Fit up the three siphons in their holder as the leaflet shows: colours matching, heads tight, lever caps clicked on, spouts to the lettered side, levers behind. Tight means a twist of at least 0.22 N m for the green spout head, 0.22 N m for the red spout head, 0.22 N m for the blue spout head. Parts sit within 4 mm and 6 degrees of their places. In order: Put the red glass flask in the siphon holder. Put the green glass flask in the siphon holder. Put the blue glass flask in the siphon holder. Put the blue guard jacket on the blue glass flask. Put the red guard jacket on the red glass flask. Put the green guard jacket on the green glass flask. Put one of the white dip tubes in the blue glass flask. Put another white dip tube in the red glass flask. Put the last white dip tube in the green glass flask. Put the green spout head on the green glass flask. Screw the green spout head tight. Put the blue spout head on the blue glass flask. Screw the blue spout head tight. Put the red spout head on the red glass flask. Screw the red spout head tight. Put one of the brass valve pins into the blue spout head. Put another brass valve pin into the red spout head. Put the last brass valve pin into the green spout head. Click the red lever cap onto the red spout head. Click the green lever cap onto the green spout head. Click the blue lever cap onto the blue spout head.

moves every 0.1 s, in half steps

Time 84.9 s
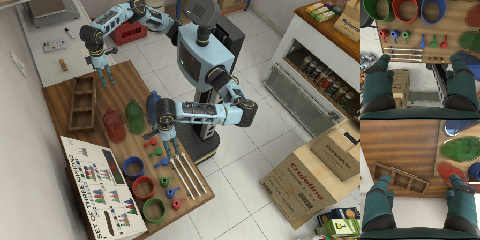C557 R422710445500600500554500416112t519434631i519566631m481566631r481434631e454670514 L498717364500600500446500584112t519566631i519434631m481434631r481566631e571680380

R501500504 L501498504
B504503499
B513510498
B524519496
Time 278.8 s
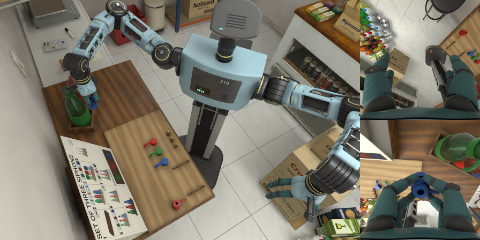C557 R414712411501600500440501580007t521490630i519514631m481512631r481489630e442655482 L598678300500600500406500533112t519566631i519434631m481434631r481566631e646641357

R428450610500450502500
R427452616500450502500
R425454619502450500500
R425456622502454500500
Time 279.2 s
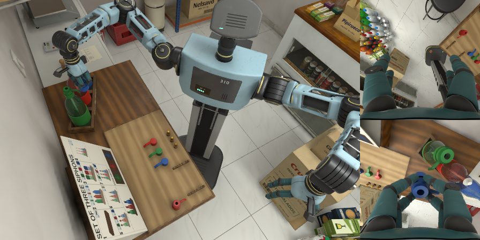C557 R402704429500600499420501561007t521490630i519514631m481512631r481489630e449653490 L598678300500600500406500533112t519566631i519434631m481434631r481566631e646641357

R428460624502456502500
R428466626502460502500
R431472630502464502500
R433480633502466502500
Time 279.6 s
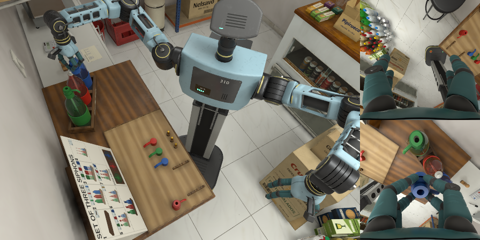C557 R389699449501600499409501540007t521490630i519514631m481512631r481489630e452653492 L598679300500600500406500533112t519566631i519434631m481434631r481566631e646641357

R435488635502470502500
R440498637502472502500e494512499
R444506636502474502500e489516496
R451518631502478502500
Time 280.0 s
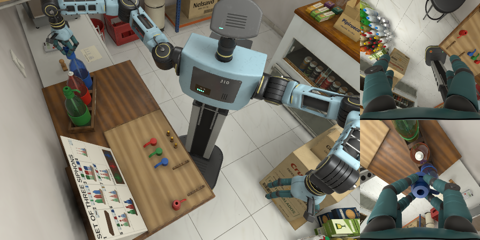C557 R379698471501600499403501525007t521490630i519514631m481512631r481489630e451655493 L598679300500600500406500533112t519566631i519434631m481434631r481566631e646641357

R459526619502480502500
R471528600504484501500
R479526576504488501500
R487518550504492501500
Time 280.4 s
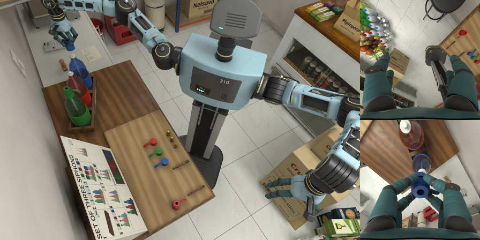C557 R373702488501600499401501515007t521490630i519514631m481512631r481489630e449657491 L598678300500600500406500533112t519566631i519434631m481434631r481566631e646641357

R494510529
R498504512502498502500
hold
hold
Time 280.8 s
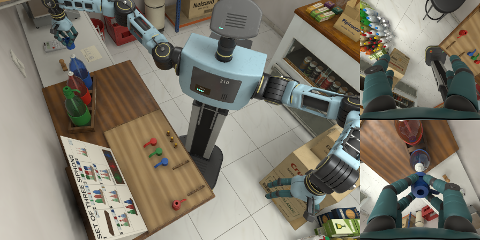C557 R372703491500600500401500513007t521490630i519514631m481512631r481489630e448658491 L598678300500600500406500533112t519566631i519434631m481434631r481566631e646641357

hold
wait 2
R506496499
hold
hold
